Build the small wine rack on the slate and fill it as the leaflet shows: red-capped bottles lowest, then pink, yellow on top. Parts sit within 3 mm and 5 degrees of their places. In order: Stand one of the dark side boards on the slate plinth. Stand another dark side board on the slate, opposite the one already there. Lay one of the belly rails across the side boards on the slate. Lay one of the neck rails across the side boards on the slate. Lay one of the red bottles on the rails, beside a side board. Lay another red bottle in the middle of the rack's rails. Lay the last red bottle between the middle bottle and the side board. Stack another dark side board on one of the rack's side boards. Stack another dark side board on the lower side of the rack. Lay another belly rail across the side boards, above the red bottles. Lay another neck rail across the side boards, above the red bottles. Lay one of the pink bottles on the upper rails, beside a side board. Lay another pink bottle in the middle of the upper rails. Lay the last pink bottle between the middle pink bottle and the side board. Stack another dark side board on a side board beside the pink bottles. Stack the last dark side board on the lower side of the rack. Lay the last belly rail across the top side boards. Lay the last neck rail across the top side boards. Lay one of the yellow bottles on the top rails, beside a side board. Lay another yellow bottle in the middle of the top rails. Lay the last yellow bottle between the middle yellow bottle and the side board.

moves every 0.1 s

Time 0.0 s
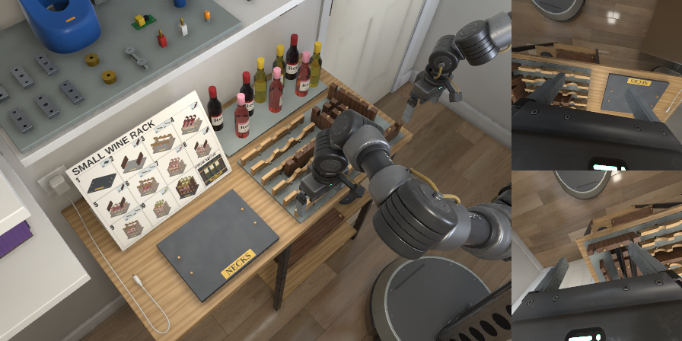C557 R623748461500600500419500441110e683648462 L541744384500600500419500441110e563656328

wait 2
L500501498
L499502495501500500500
L498503491502501499500
L497504487503501499500
L497506484504502498500
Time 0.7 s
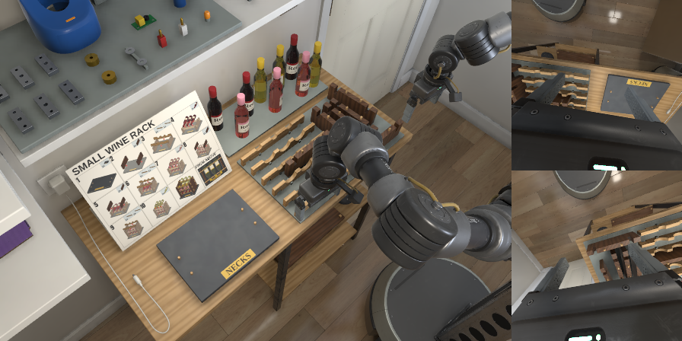C557 R623748461500600500419500441110e683648462 L540745381501600502419502442110e562658323

L498510483505502498500e500514474
L500513482506503497500e501517472
L502516482506504497500
L504520484507505496500
L506524487508507496500
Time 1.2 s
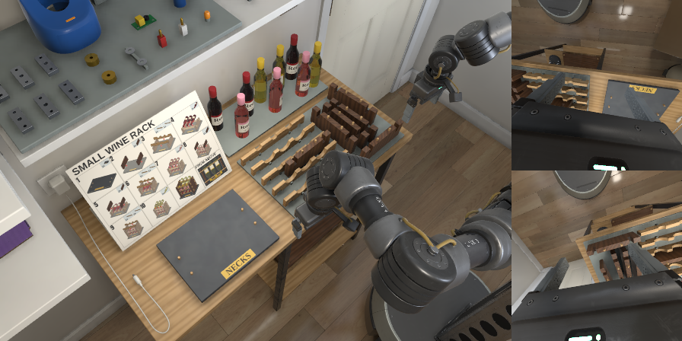C557 R623748460500600500419500441110e683648462 L540752372507599513416513448110e562669308

L509529491510509496500
L514532497511511495500
L518534504511513495500e493549479
L523535512512516495500e491553485
L527536521513518496500e490555491
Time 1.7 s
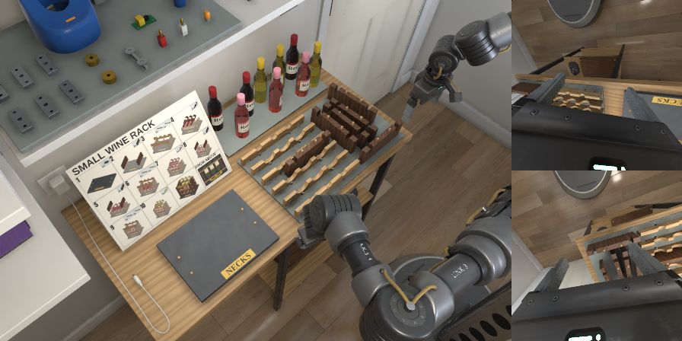C557 R623748460500600500419500441110e683647462 L547769372520594528409529470110e558692296

L531535529514521496500e487559501
L536532537515524497500e484559510
L540527544516527498500e483557520
L544522549516529500500e482552530
L547517551516531502500e481545539
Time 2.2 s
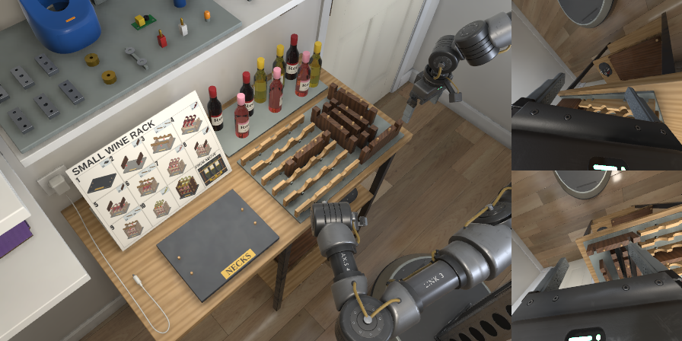C557 R622748460500600500419500441110e683648462 L566784390540583538408535519110e551721303

L549511553517533504500e480536548
L551506551517535505500e481530555
L551501547516536507500e482520561
L551499541515537509500e484511565
L549497536515538511500e487502569
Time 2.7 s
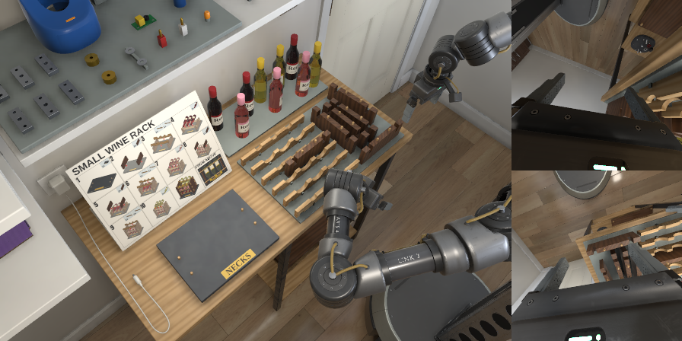C557 R622748460501600500419500441110e683648462 L592787414555577531438513577110e542735332

L545495530514537513500e490491568
L540495524513537514500e494483568
L534496518511536515500e498477566
L527497513510535516500e502470562
L520498509509534517500e506464557
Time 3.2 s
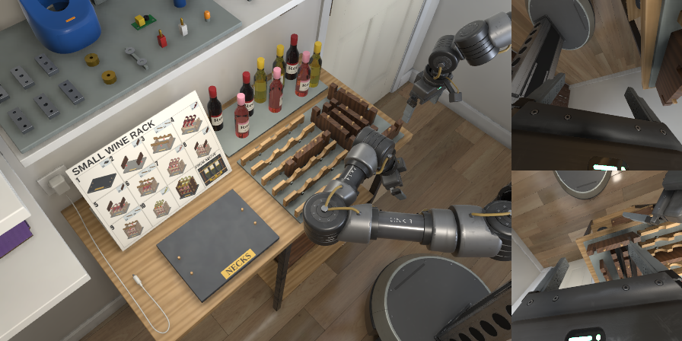C557 R623748461501600500419500441110e683648462 L612786425550586514498485599110e541726366

L514498505507532517500e509461553
L507499503506530517500e514460547
L502499501504528517500e514461542
L497498500503525516500e517460536
L493499500502522516500e518462532
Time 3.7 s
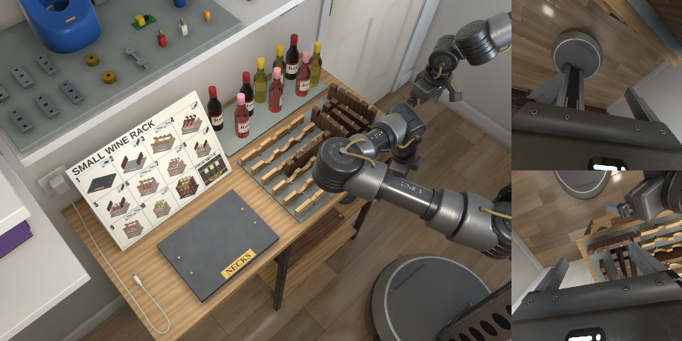C557 R623748461500600500419500441110e683648462 L615785426530595503548482586110e548706389

L490498500502520515500e518465526
L489497500501518513500e519467522
L490497499500514511500e516473517
L490496499500511510500e515478514
L491496499500509508500e512483510
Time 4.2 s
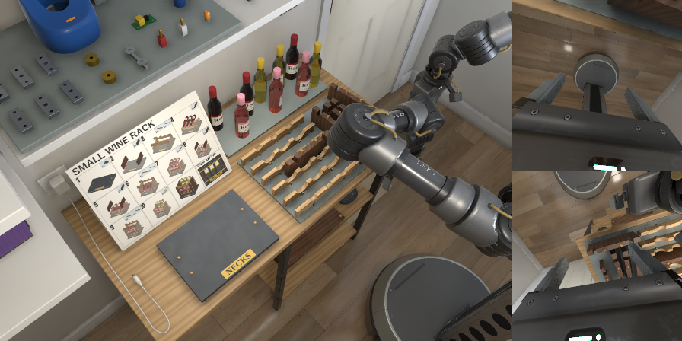C557 R623748461500600500419500441110e683648462 L610784426506600500576495564110e557691399

L493498500500507506500e508488507
L496499500500504504500e505493505
Le503497503
L500499500
hold
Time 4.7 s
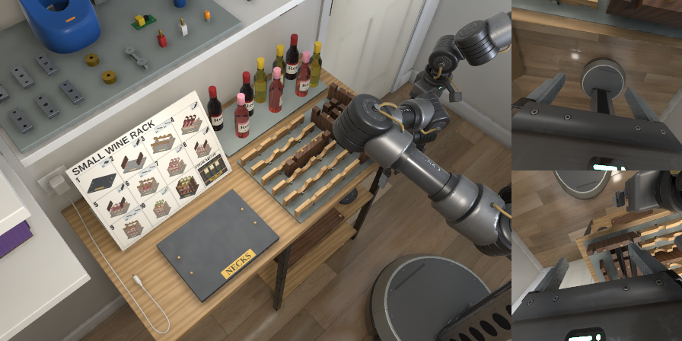C557 R623748461500600500419500441110e683648462 L608783426500600500581500559110e559688401

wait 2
R501499500 L500499500
R501494500e500494500 L500494500e500494500
R500486500e500486500 L500486500e500486500
R500479500e500479500 L501479500e500479500
R501473499e501476499 L501474499e500475498
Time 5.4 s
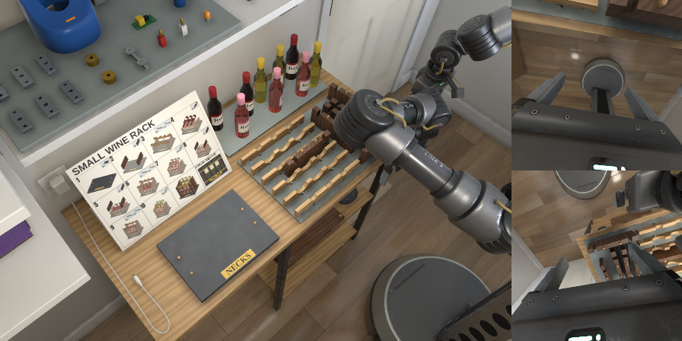C557 R623743461500600500419500441110e683643462 L608778426500600500581500559110e559682401

R501472499e502475499 L501472500e500474498
R500475500e501477499 L500475500e500476499
R500479501e500479500 L500479500e500478500
R500480501e499480500 L500481500e500480500
R500479500e500479500 L500479500e500479500
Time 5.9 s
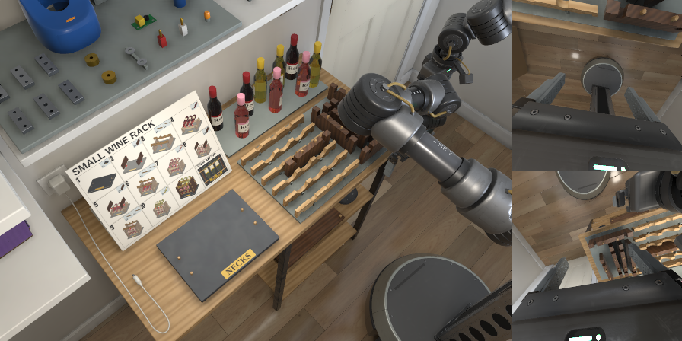C557 R623732461500600500419500441110e684631462 L608767426500600500581500559110e559670401

R500479499e500479500 L500478500e499479499
R500478499e500479500 L500478500e500479499
R500481500e499480501 L500482500e500481501
R500487500e497483502 L500487500e499485503
hold
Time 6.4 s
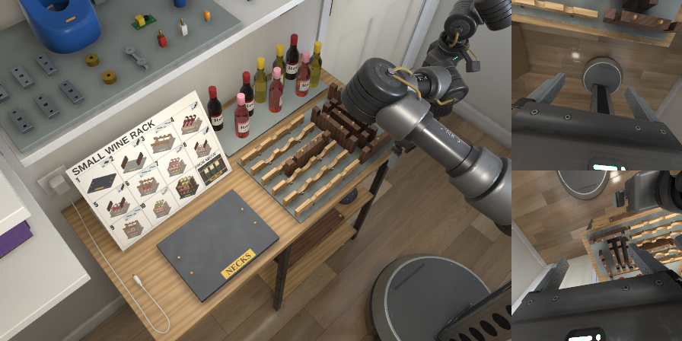C557 R623721460500600500419500441110e683621462 L608756426500600500581500559110e559661401

hold
hold
hold
L501499499
R501499500
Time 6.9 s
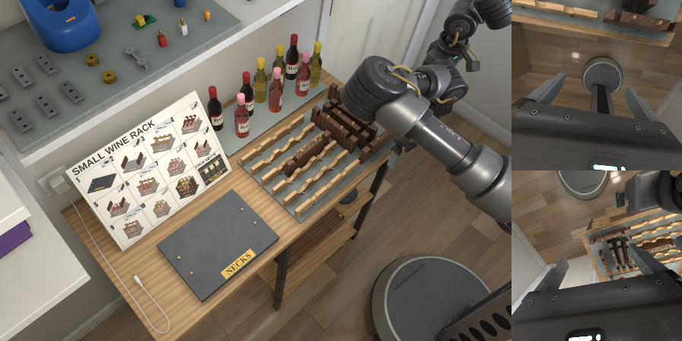C557 R623721460500600500419500441110e683621462 L608756426500600500581500559110e559660401

B505500505
B517500515
B532501528
R494502503 B545502539
B553502545
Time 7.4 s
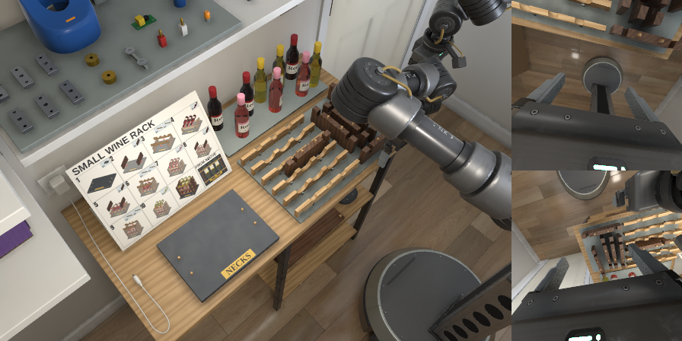C557 R613720462500600500423500436110e668620471 L600755428499600501577500564110e550660400

L494502502 B555502546
L499500499 B554502547
B548502542
B537501533
B523501519
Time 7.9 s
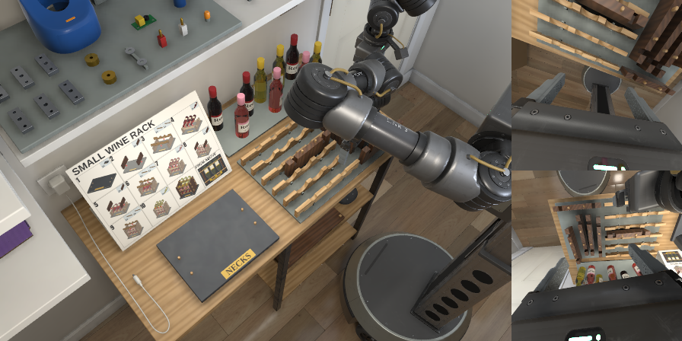C557 R576721469501600500436500423110e635621485 L570756433500600500564500577110e530660396

hold
R506498499 L505498500
hold
hold
hold
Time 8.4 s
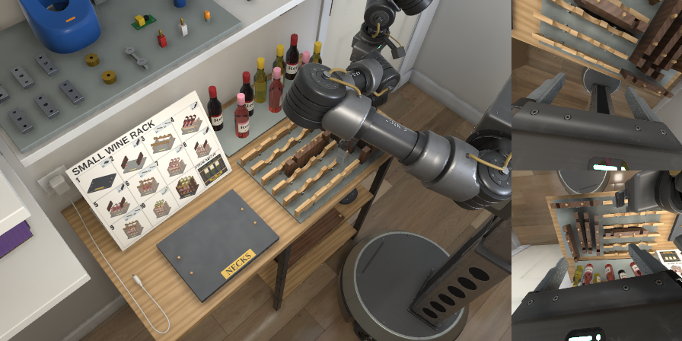C557 R576720469500600500436500423110e633620486 L570756433499600500563500577110e528660397

hold
R500501503 L498501500500500500460
R506499506500501500500 L501499500500500500460
R513498512500502500500 L503499500500500500460
R517499519500503500500 L502499500500500500460
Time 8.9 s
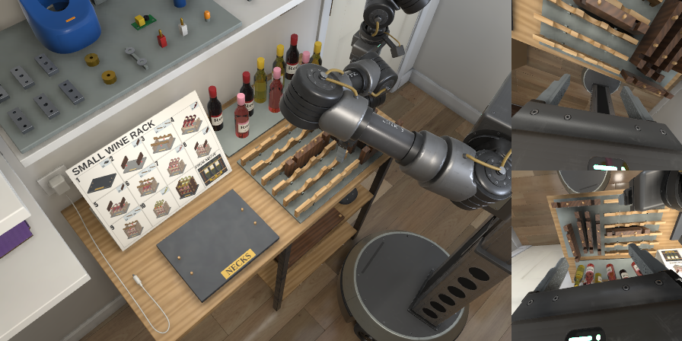C557 R577721472501600500436500424110e634620488 L569756433500600500563500577086e528661397

R521500527500505500500 L500500501500500500460
R524501534500506500500 L499500501500500500460
R530501540500507500500 L499501503500500500470
R535500544500507500500 L500501505501501501500
R538500546500508500500e532500543 L501504512
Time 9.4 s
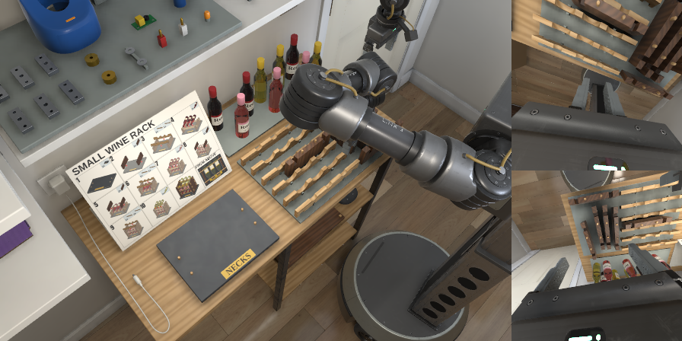C557 R591721489500600500428500431110e646616502 L569756434500600501564500577027e528661397

R538501546500508500500e533509552 L501506519502502502500
R537503547500508500500e535515555 L499511529503503504500
R536503547500508499500e537517550 L497514538505504505500
R536503546500509499500e539522548 L497516545505505505500
R537503546501510499500e541524544 L497517549506506506500
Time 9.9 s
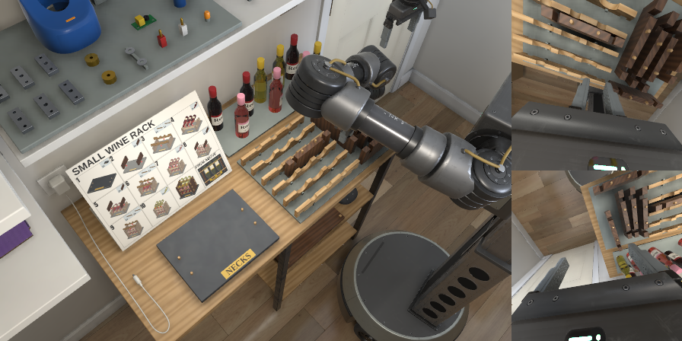C557 R610722512500600499419499442110e666624527 L568762449494600507568499573027e532666409

R539504545501510500500e543526541 L498519551506506506500
R539504545501510500500e544523534 L498520551506505506500
R539506545500511499500e544525530 L498521546506505506500
R538507545500512499500e543524524 L498521538505504506500
R538509543500513499500e543520517 L497520527504503504500
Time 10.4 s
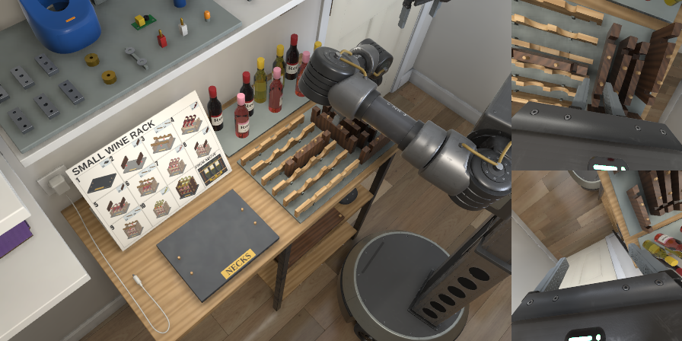C557 R630725534500600499409500458110e689636544 L568772473486598516574500567027e541675424

R538510541501513500500e540505505 L498517518503502503500
R536512536501514500500e534499499 L499512509
R533512530501514500500e529500499 L500507504
R526512522501512499500e523510505
R519511516501509499500e518517508
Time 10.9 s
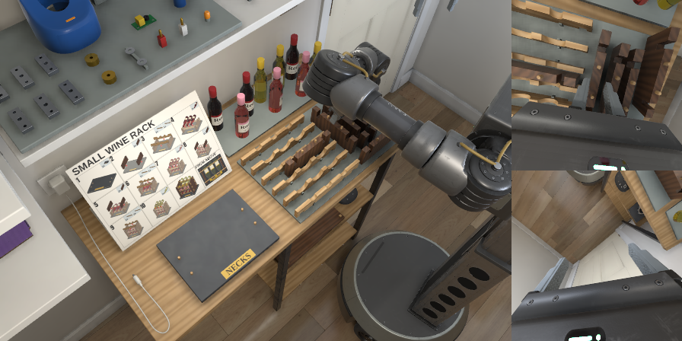C557 R647730550500600499402500478110e706640546 L568778478483597519576500565027e543680428

R511508509500506499500e512517508
R506505504500504500500e507513506
hold
hold
R500499499
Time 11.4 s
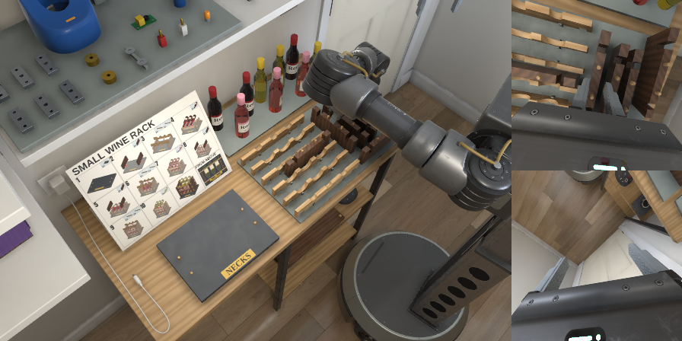C557 R651733553500600499401500486110e710645548 L568778478483597519576500565027e543680428

hold
hold
L499503501
L498506500
L498512499501501500500
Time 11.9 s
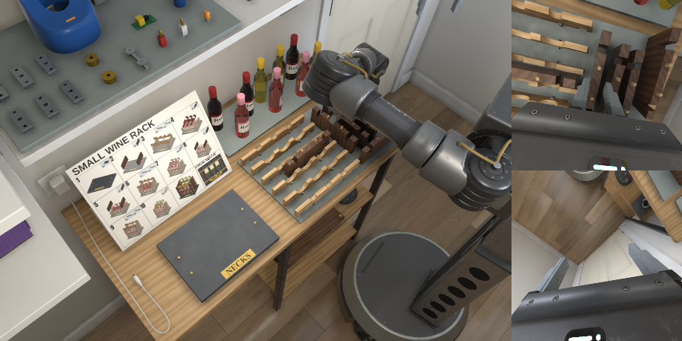C557 R652733553500600500401500486110e710645548 L568779479483597519576500565027e543681428

L498518499
L499522499
L499522500
L500517500
L500510501
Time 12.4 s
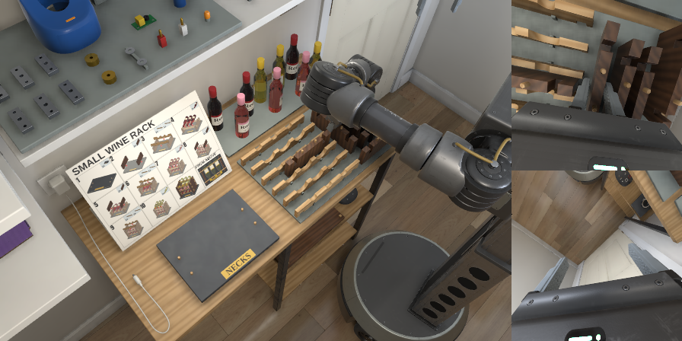C557 R651733553500600500401500486110e710645548 L567789479484597520576500565027e543688428

hold
L500501499
hold
L500500499500500500473
hold
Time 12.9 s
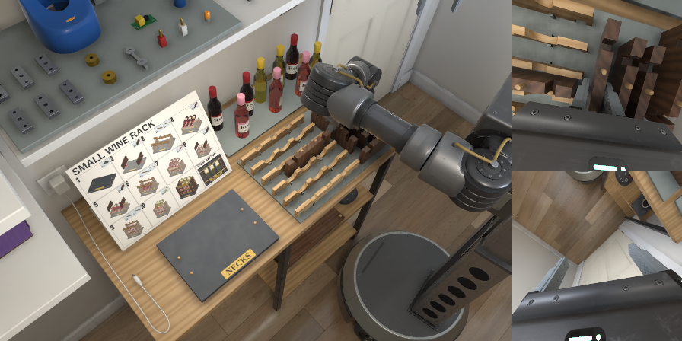C557 R651733553500600500401500486110e710645548 L567790478484597520576499565026e543689428

hold
hold
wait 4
L500497500
L500494500
L500486500
